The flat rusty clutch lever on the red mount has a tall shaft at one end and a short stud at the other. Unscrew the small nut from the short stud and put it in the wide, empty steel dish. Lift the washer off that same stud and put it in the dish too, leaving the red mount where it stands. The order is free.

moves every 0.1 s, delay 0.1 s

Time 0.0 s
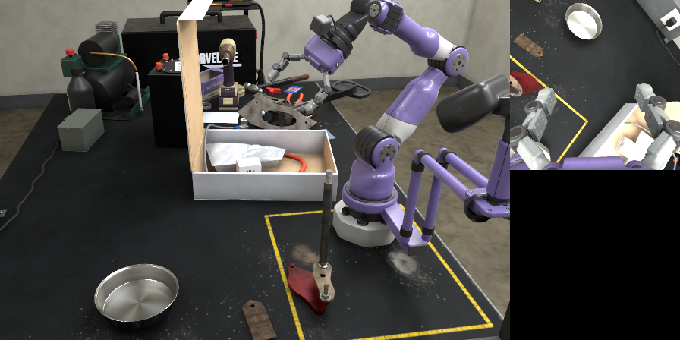C529 R516577459433568469430458558082

hold
R500501497500498501500
R500502493501495502500
R499506485502490503500
R499510475503485505490
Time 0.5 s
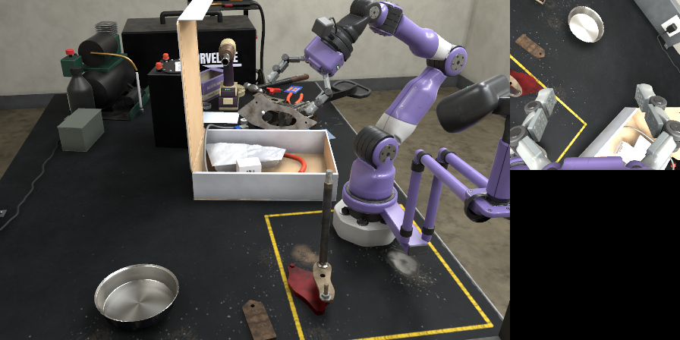C529 R515577457433567466428455554082

R499515466504481506500
R499520457505477506478
R501524450507474507500
R503525447508473508468
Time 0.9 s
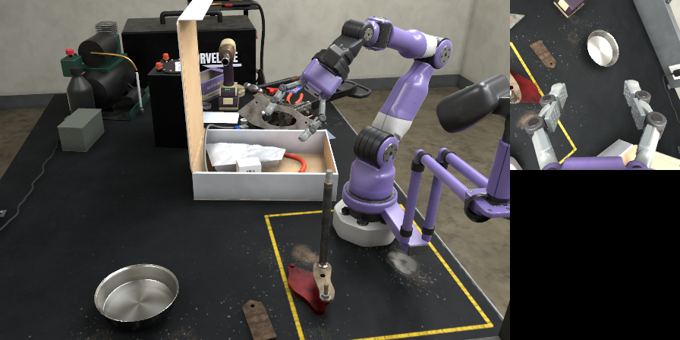C529 R515585441441564452420446526055

R505526447510472507500
R507529449512473505478
R509535454515476501500
R511543462519479496500
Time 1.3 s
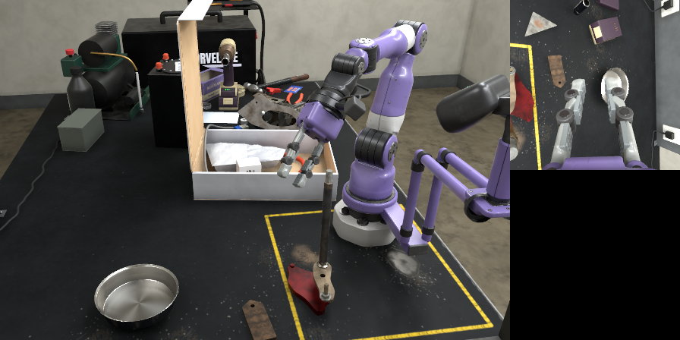C529 R517598418457569442423438483021

R514550474523483491500
R517554485525487488500
R518555495527490486500
R519552504527493486500
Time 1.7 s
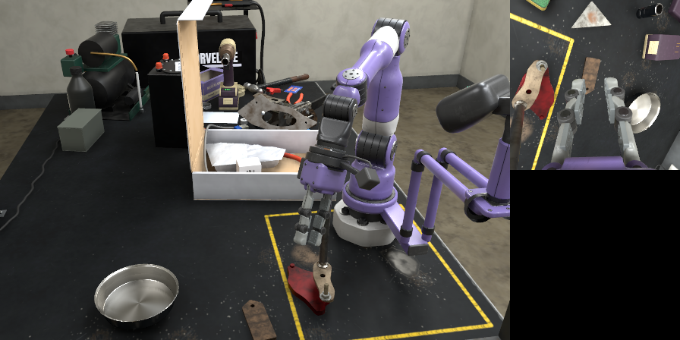C529 R523617408477589460424458450021

R517545509524496488500
R514536510519498490500
R510524508512499493500
R506515505506499496500
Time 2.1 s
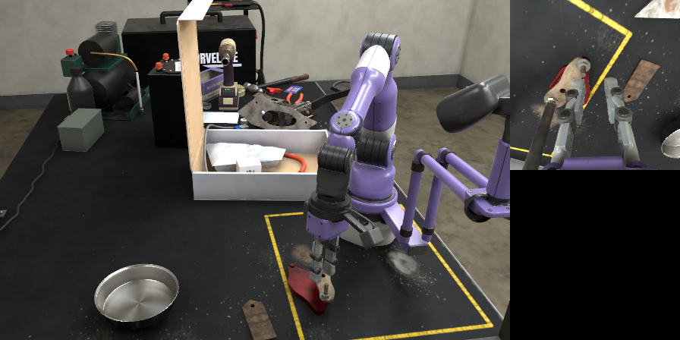C529 R530638411498600496424496436021

R502508502503500499500
R500503501501500500500
R500500500
hold
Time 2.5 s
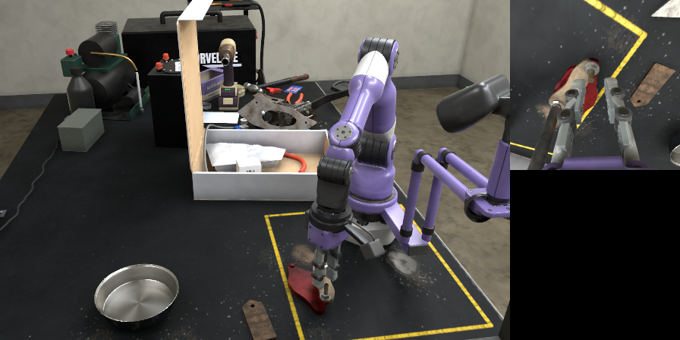C529 R531641412500600500424500435021

hold
R501503500
R503507501
R503512502
R501516501
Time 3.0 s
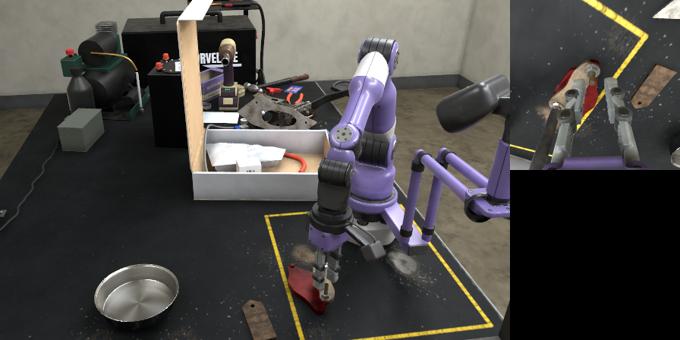C529 R532642412500600500424500435021

R501515501
R501510500
R500505500
hold
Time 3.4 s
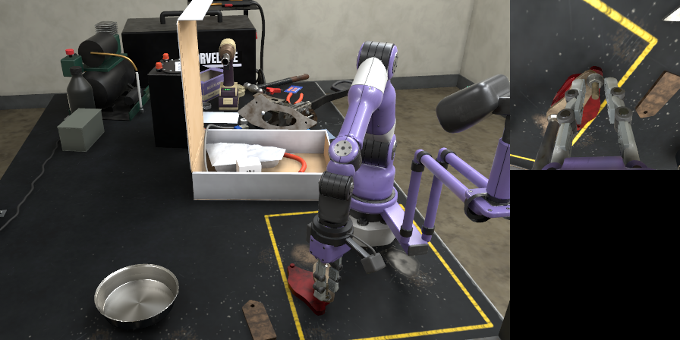C529 R532649413500600500424500435021

hold
R500500500500500500490
hold
hold
hold
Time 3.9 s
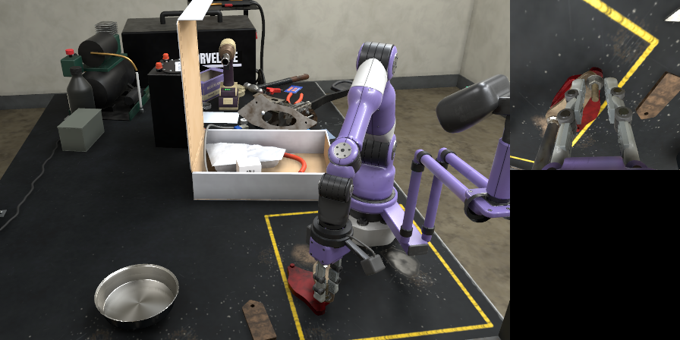C529 R532649413500600500424500435020

hold
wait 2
R500500500500500500497
R500500500500500500506
hold
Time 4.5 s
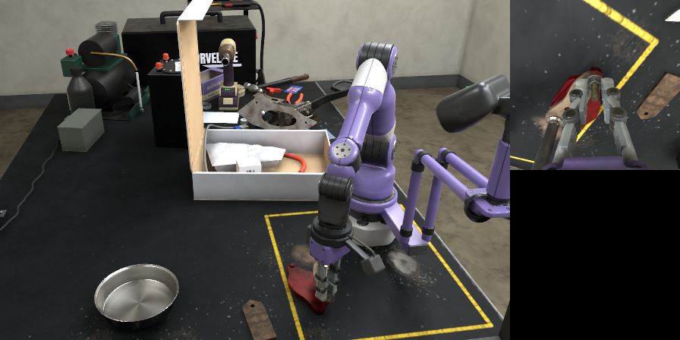C529 R532649413500600500424500435014

hold
R500500500500484500500
R500500500500467500500
R500500500500458500500
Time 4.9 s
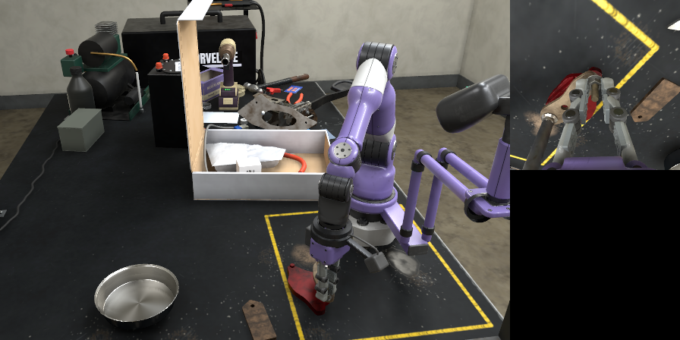C529 R532649413500600500436500423014

R500500500500453500500
R500500500500451500500
R500500500500453500510
R500500499500465500508
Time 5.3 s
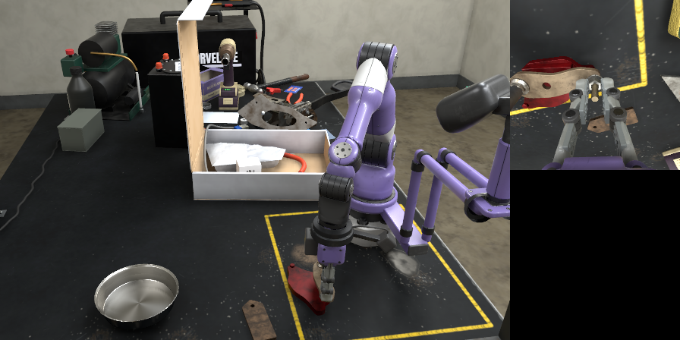C529 R532649413500600500502500400014

R500500499500483500500
R500500500500512500500
R500500500500538500500
R500500500500552500500
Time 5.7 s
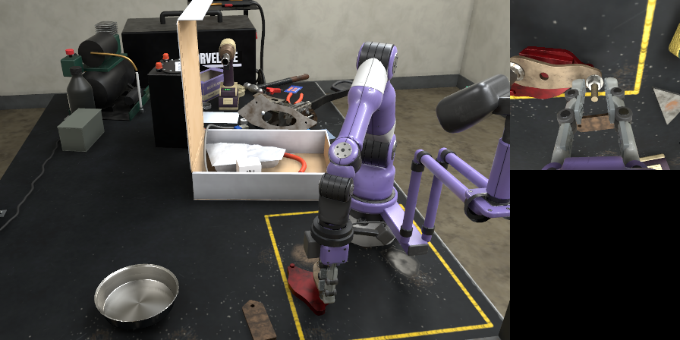C529 R532649413500600500507500400022

R500500500500557500500
R500500500500558500500
R500500500500558500500
R500500500500557500500
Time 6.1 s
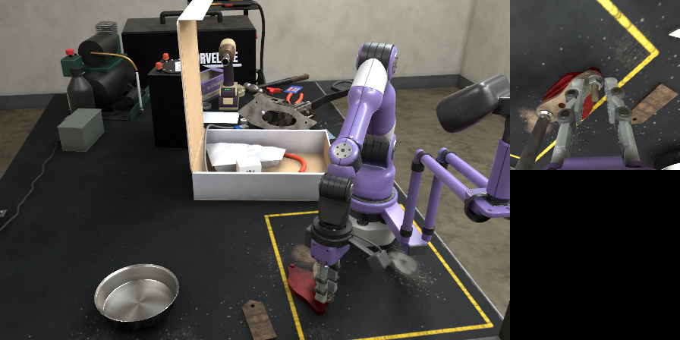C529 R532649413500600500429500430022

R500500500500555500500
R500500500500546500500
R500500500500536500489
R500500500500527500500
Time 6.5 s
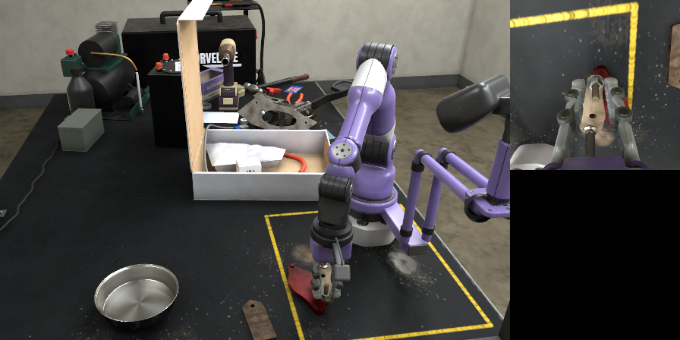C529 R532649413500600500400500492022

R500500500500516500500
R500500500500489500500
R500500500500463500500
R500500500500449500500
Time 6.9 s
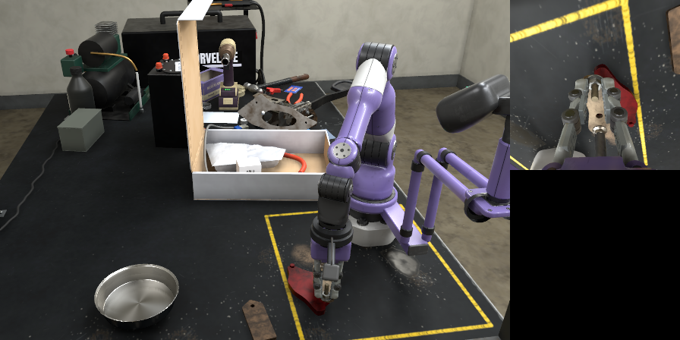C529 R532649413500600500400500500015

R500500500499443500500
R500500500499441500496
R500500500500441500505
R500500500500443500500
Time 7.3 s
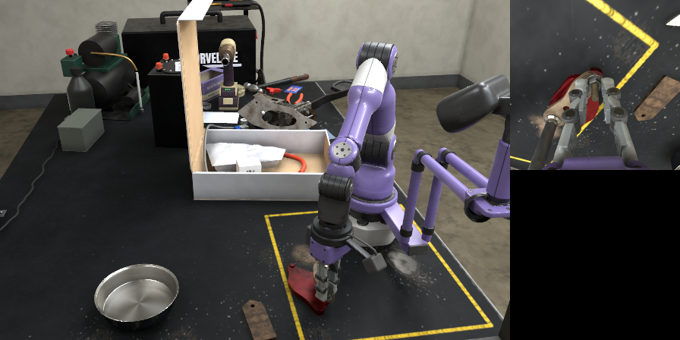C529 R533649413500600500435500424014

R500500500500446500500
R500500500500454500500
R499500500500464500510
R499500500500473500507
